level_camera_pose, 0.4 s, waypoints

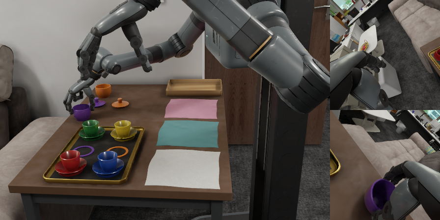R -356 541 1355, -1 100 -1, -96 -1 -27, 65, tips 17 7 124, 27 88 125, 6 88 125, -13 40 61. L -103 196 702, 0 100 0, 100 0 9, 96, tips 17 13 122, 29 -106 123, 6 -107 125, -18 -107 121. Base. Camera 584, -2 38 92, 100 4 0
R411635589499600499404499473065t500500500i500500500m500500500r500500500 L474549425500600500600500509096t500500500i500500500m500500500r500500500 B500500500

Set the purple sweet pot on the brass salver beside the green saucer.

R411633589499600500404499472050t501512500i499495501m500493499r500500497 L474549426
